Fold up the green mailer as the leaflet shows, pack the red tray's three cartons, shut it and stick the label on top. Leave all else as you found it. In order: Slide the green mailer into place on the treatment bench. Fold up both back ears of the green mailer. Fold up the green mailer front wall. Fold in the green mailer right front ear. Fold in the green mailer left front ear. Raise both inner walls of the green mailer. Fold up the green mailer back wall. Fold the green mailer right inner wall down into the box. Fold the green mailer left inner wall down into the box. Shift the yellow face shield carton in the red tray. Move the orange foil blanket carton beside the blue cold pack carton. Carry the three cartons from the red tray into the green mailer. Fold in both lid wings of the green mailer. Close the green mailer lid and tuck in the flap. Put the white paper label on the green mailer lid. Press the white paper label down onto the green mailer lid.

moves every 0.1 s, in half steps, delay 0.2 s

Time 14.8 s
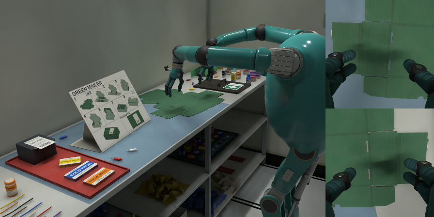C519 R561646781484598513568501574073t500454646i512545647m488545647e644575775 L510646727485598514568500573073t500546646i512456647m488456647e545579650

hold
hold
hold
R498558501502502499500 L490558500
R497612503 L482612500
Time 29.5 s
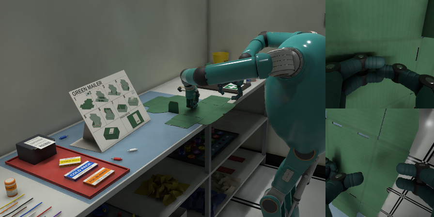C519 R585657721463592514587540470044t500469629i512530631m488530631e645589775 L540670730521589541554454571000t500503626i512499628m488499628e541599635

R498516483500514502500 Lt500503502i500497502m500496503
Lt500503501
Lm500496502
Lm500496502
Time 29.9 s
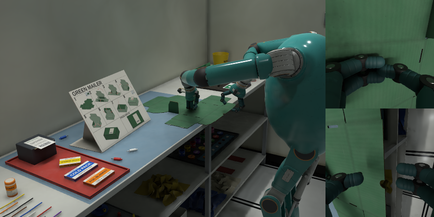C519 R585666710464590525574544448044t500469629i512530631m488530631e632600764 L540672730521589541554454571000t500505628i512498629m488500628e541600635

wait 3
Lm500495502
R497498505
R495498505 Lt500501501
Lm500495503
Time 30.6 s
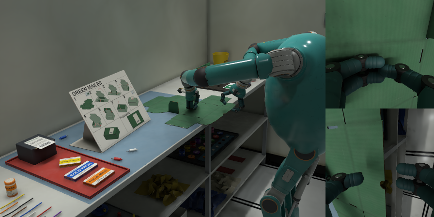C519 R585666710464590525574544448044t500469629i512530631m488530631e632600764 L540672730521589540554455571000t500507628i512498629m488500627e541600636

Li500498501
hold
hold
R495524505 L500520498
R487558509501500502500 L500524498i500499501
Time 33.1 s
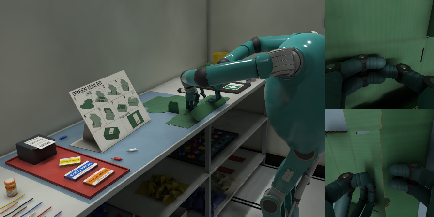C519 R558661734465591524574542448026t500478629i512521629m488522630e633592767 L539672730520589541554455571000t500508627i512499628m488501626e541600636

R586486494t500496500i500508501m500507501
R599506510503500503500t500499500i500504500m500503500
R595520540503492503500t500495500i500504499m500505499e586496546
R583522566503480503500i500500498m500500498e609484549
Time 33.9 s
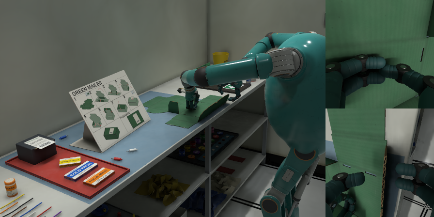C519 R587662744459588522578547458041t500471629i512529631m488529631e660588781 L539672730520589541554455571000t500508627i512499628m488501626e541600636

hold
hold
hold
hold
R496502501
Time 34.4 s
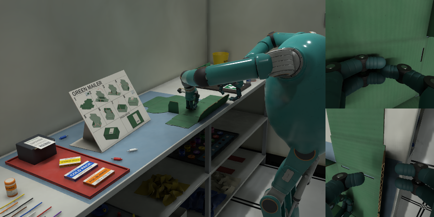C519 R588663745458588521579547460040t500471629i512528631m488528631e663587782 L539672730520589541554455571000t500509627i512499628m488501626e541600636

hold
hold
R471490518501470502500t500498500i500502500m500502500 Lt500500501
R443480529502440507500
R439480524502430511500e517456504
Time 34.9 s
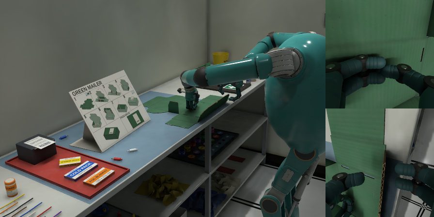C519 R587663745458588520580547462040t500471629i512528631m488528631e663588782 L539672730520589541554455571000t500509627i512499628m488501626e541600636

R444486511502430511500e500454500
R450488502500432510500e490462498
R460494496498440510500e486476497
R469498490498448510500m500499500e484488496
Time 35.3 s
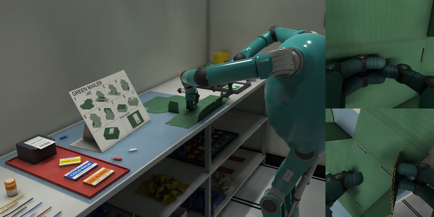C519 R574659748448585496585552506045t500469629i512531631m488531631e665579783 L539672730520589541554455571000t500509627i512499628m488501626e541600636

R472502487500452510500m500498500e483500496
R473504485498452510500m500497500e488526497
R474504479496448509500e494562499 Lm500493504
R478504470496444507500m500497499e493588496
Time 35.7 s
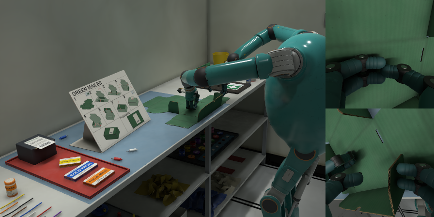C519 R568658745448581474573558537045t500469629i512530631m488532631e662576782 L539672730520589541554455571000t500509627i512499628m488501626e541600636

R483506461494444507500e480584489
R485500451495454505500
R489496444499466504500
R495500445500482502500
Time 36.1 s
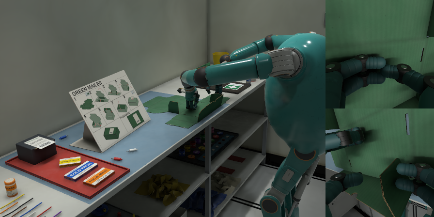C519 R564659737459577451550564558044t500469629i512530631m488529630e659591781 L539672730520589541554455571000t500509627i512499628m488501626e541600636

R502506451500494500500
R505510462m500499501
R504508474
R503502488m500500501
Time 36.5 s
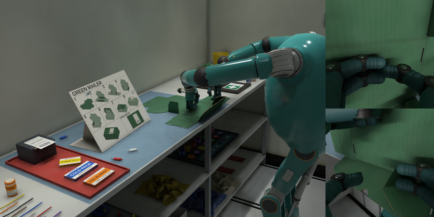C519 R564658726465577446542564564044t500469629i512530631m488529630e654594779 L539672730520589541554455571000t500509627i512499628m488501626e541600636

R499488496502500499500
R496456499510500492500
R493426502517500488500m500501500
R483424512527500482500
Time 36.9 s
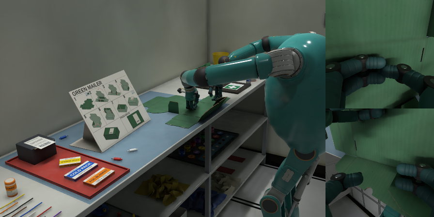C519 R565657723466578448543563565044t500469629i512530631m488529631e653593778 L539672730520589541554455571000t500509627i512499628m488501626e541600636

R472444520532500477500
R477470517521500482500
R492492508508500494500
hold
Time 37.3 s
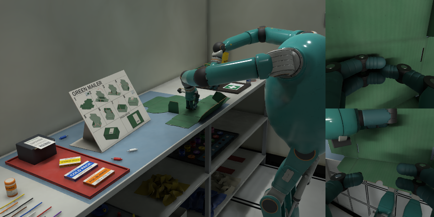C519 R561642726476591465550542576044t500469629i512530631m488530631e644578775 L539672730520589541554455571000t500509627i512499628m488501626e541600636

hold
hold
hold
L493458480501500496500
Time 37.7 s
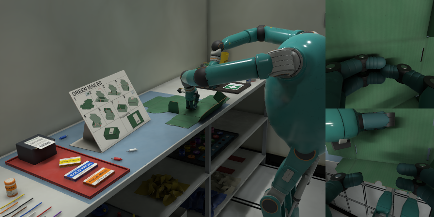C519 R561642727478591466550540576044t500469629i512530631m488530631e642576774 L539672730520589541554455571000t500509627i512499628m488501626e541600636

R498502501 L482396465503498497500t500503502i500494503m500489505
R495498503 L470366456509496496500t500508502i500489502m500487503
R490502508502500500500 L471392435508498492500t500505501i500492501m500492501
R468514531508500502500 L472424403510500484500t500511501i500486500m500487500e480470388
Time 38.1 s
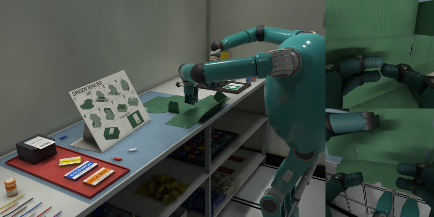C519 R560642727477591466550541576044t500469629i512530631m488530631e642576774 L536657726520588542553454571000t500511628i512495630m488492630e537595630

R444520554513502505500 L479448374513502479500t500516500i500482500m500483500e489484361
R439526555515502506500 L514474366511502480500t500516501i500483500m500484500
R450530545513500505500 L558492374510502484500
R472546524 L602514385507502489500
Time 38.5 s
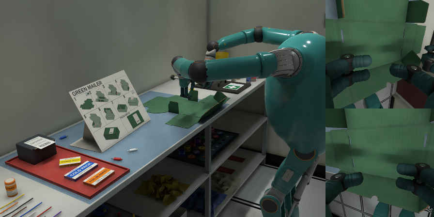C519 R552644735475593473550537579044t500469629i512530631m488530631e639577772 L532642703530581550546442567031t500525629i512478630m488476631e533586606

R487560503 L626532397503500495500m500499500
R492574490 L602546428501500496500t500499500i500499500
R493582486 L557558460501502496500e513510470
R494576490 L510580494e499534506
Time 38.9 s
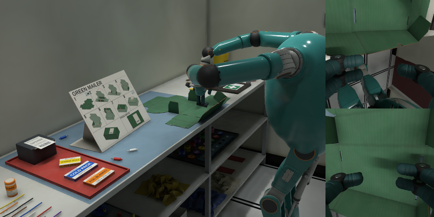C519 R546654739473593476549534580044t500469629i512530631m488530631e633582768 L555645680534577554543436564046t500533630i512471630m488469631e539584577

R495560497 L476592515
R500546500 L475570517
R500526500 L485534509
R502516499 L495512503
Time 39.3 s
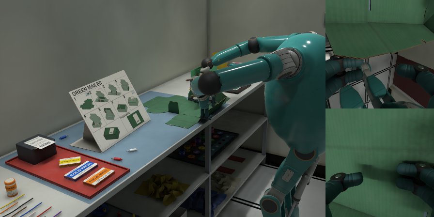C519 R545669737474593476549534580044t500469629i512530631m488530631e631591765 L556661679536576553542435563044t500531630i512470630m488469631e539591576

hold
Rm500502501
Rm500503502
hold
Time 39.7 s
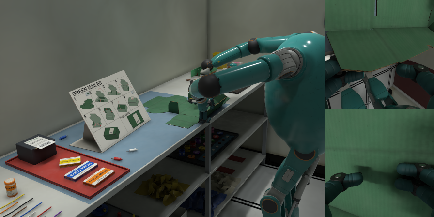C519 R545671738473594477549534581043t500469629i512530631m488528629e630593765 L555664679536576553543435563044t500531630i512470630m488469631e539594578

Rm500504503
hold
Rm500505503
Rm500505504
L498500501
Rm500506504
Rm500506504
hold
Rm500507504
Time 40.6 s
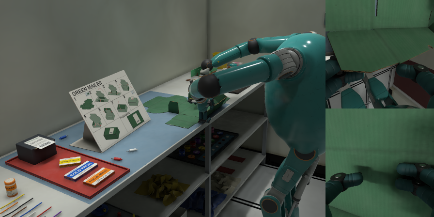C519 R545671738474594477549533581043t500469629i512530631m488528629e630592765 L554664679536576553543436563044t500531630i512470630m488469631e539594578

Rm500507505 L487492503
R502516499 L457476508
R502518499m500508505 L437468524
L434472544
R503518497m500509505 L446482561
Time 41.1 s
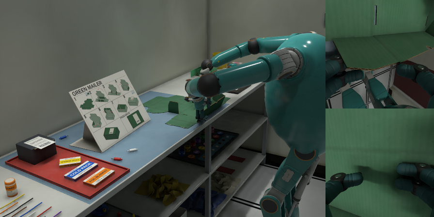C519 R545670738474594477549533581043t500469629i512530631m488528630e630592765 L549660681536577553543436564044t500531630i512470631m488469631e539593579

R503518497m500510505 L466494572
L488502573
Rm500511505 L509506564
L526504554
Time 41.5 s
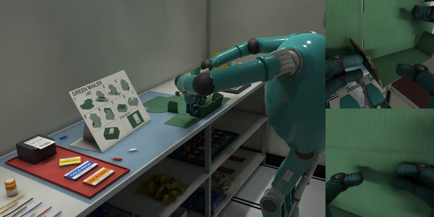C519 R544670738474594478549533581043t500469629i512530631m488528630e630592764 L539658694536576553543436564045t500531630i512470631m488469631e536595590

L539500542e496496532
Rm500511505 L546498532m500501500e497492522
Rm500512506 L546502522e499496514
L542504514m500502500
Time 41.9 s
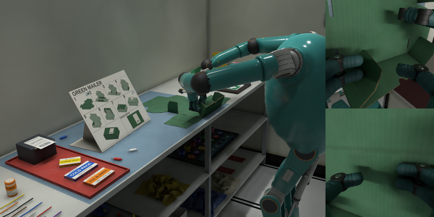C519 R544670738474594478549533581043t500469629i512530631m488528630e630592764 L545658705536577553543436564045t500531630i512470631m488469630e535597601

L533506508
Rm500513506 L522506503
L508498502
L501474502495500503500
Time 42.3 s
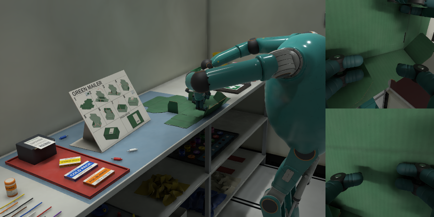C519 R544670738474594477549533581044t500469629i512530631m488529630e630592764 L554659707536577553543436563044t500531630i512470631m488470631e534596603

L499440504488500507500
Rm500514506 L492422508478500513500
L476430515468500521500
L471452516468500521500m500499500
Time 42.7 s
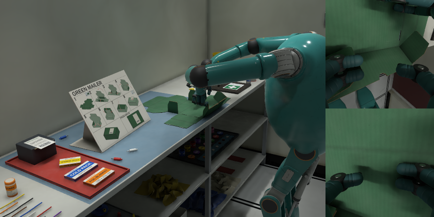C519 R544670737474594477549533581044t500469629i512530631m488529630e630592764 L554650708533581549545441567044t500531630i512470631m488471631e534591605

L483478510
Rm500514506 L493496502495500503500
hold
hold
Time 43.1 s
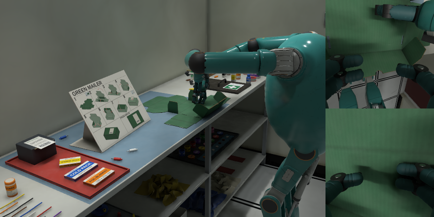C519 R544670737474594477549533581044t500469629i512530631m488529630e630592764 L550642710523591534551459576044t500531630i512470631m488470631e533579616

Rm500514506
hold
R504492501m500515506 L478502490496500501500
R505432503e512452517 L437504472488500507500
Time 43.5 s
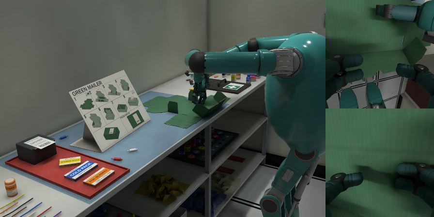C519 R544670737474594477549533581044t500469629i512530631m488529630e629592764 L550642709523591534551459576044t500531630i512470631m488470631e533579616

R504388507m500511503 L410506457483500512500
R506384508m500494497 L408508449482500514500
R516424510500500498500m500488495 L415518442483500512500
R523464524501500494500m500489495 L422522440483500510500e500492484
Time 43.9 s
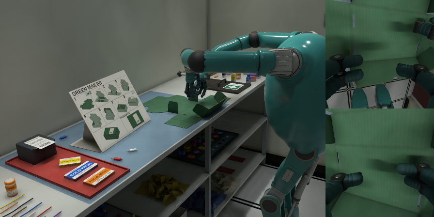C519 R545654739473594477549534580051t500469629i512530631m488543636e631583767 L535642703517595525553470579044t500531630i512470631m488470631e533578614

R539492542502500490500m500494497 L431532436485500509500e499496477
R561502564506500483500m500497499 L438546425487500509500
R575502580509502480500 L448562417488500507500
R580502583509502480500 L457572415490500506500
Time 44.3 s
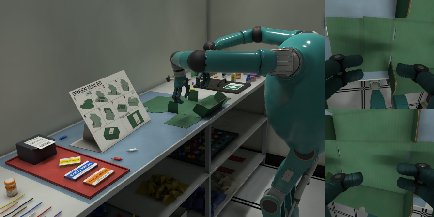C519 R552646746478595479551530581045t500469629i512530631m488531631e636577771 L519648688510599514555483582044t500531630i512470631m488470631e533576610

R579516583511500482500 L470566431493500504500
R573538582512500486500 L485542459
R566558576511500490500 L496516485
R560574568508500494500 L500506498500498502500
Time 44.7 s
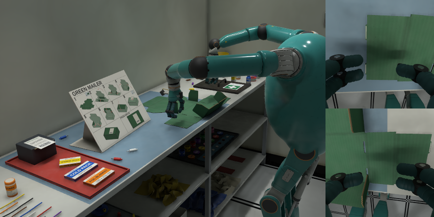C519 R569648764491599487555516582044t500469629i512530631m488530631e646574776 L511661671506600508556490583044t500531630i512470631m488470631e533581601

R545566552505500495500
R524540528505500497500
R510516511
hold
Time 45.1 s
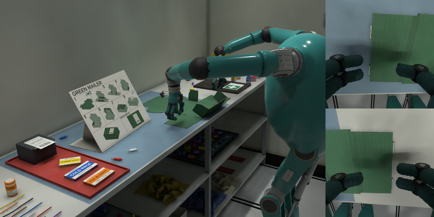C519 R581661777495600492555509583044t500469629i512530631m488530631e654579780 L510662671505600508555491583044t500531630i512470631m488470631e533582600

R500502500
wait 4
R500500498
hold
hold
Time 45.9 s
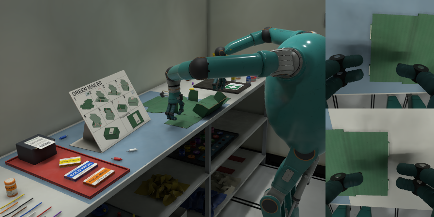C519 R582663778496600493555508583044t500469629i512530631m488530631e655580780 L510663671505600508555491583044t500531630i512470631m488470631e533581600

R507532496500502500500e500508500 L498532501500504500500
R513558491500504500500e500520500 L495558503
R511556490e498526500 L496556501498502500500
R501536494e499518498 L497534503
R499520496e495510497 L501520502
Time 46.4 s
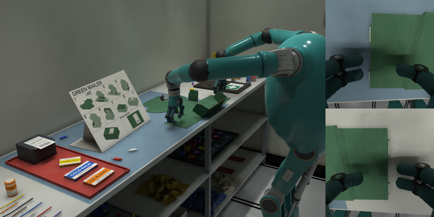C519 R583669777496600493556508582044t500469629i512530631m488530631e655582780 L510669671505600507556491582044t500531630i512470631m488470631e533585602

R498512493 L505512505
R491510485498500500500 L509508513
R488508481 L512506517m500500501
R488508481 L512506517
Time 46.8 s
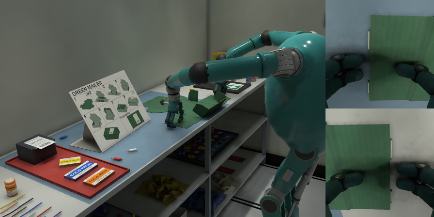C519 R583673776495600493557508582044t500469629i512530630m488530630e654584780 L510673672505600507557492582044t500531630i512470630m488470630e533588604

R491506485 L511506515i500499501
R493506488m500500502
R494508490498500501500i500498501 L508506508
Rm500497501 Li500503501m500503501
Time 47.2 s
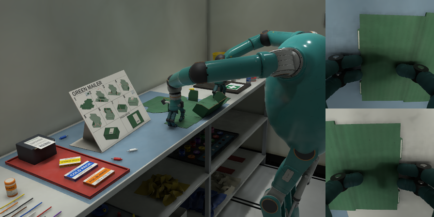C519 R581673773496600494557508582046t500469629i512532630m488532630e652584779 L512673674504600506557493582046t500531630i512468630m488468630e533588606

Ri500496501 Lm500504501
Rm500496501 Li500504501m500505501
Ri500495501m500495502 Li500505501
R496506491 L506506508m500506501
R495500488i500494501m500494502 L508500510i500505501m500506501
R493494488 L510492511i500506501m500507501
R493484488i500493500m500493500 L510482511
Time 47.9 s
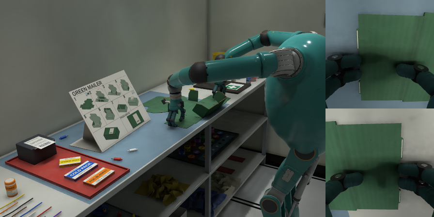C519 R581673773496600494557507582047t500469629i512532631m488533631e652584779 L512673674504600506557493582047t500531630i512468631m488467631e533588606

R493474486m500492499 L510474511502502499500i500507499m500508499
R489464485i500491498 L511462515i500508498m500509498
R487458478i500491497m500490497 L514456520i500509497m500510497
R480454471i500490496 L522456530i500510496m500511496
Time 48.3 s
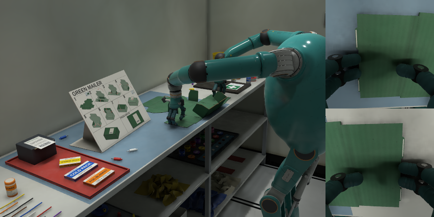C519 R581670772496600494557508582048t500469629i512534633m488534633e652582779 L512670675505600506557493582048t500531630i512466633m488466633e533586605

R473456460i500489496m500489496 L528456538i500510496m500511496
R464464446m500489496 L539462553i500510496m500511496
R462472443495498503500i500490497 L539472553503502497500i500509497m500510497
R488476483488498507500 L513476515511500490500
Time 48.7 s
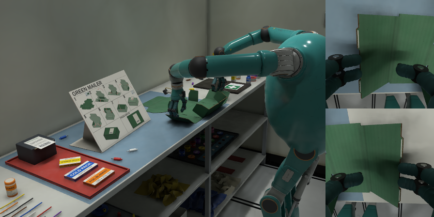C519 R578660769496600494557507582046t500469629i512532631m488532631e651577779 L515660679504600506557493582045t500531630i512469631m488468631e533581606

R522476530481500512500i500497500 L477474468520500486500i500502501
R546498565475502517500i500504501m500503501 L454496437525500483500i500496502m500496502e504504417
R553538571475500519500i500507502m500506502 L452538428525500481500i500494502m500493502
R535574552480500514500i500507502m500507502e545546511 L467574451518500486500i500494501m500493502
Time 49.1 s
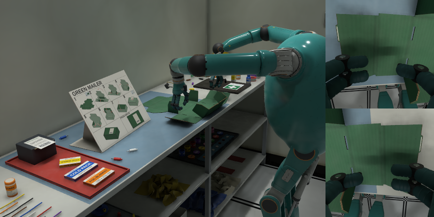C519 R576653766491599486556516581037t500469629i512522628m488523628e654576780 L516653682510599513557484581037t500531630i512477628m488478628e533580604

R508580518490500508500 L485580486512500493500i500496501
R483554477 L515554524
R465518448503500497500t500502500i500499500m500499500 L538518548496500501500t500499499i500501500m500501500
R464482446517500488500 L539482553483500512500t500498500
